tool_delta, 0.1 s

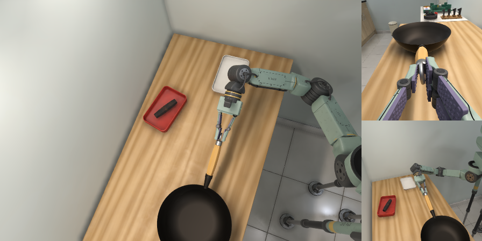R 9 975 279, -33 35 -88, -93 5 36, 12. Base. Camera 1117, -14 93 34, 99 15 0

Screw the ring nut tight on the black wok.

R500500501500500495489 B500500500
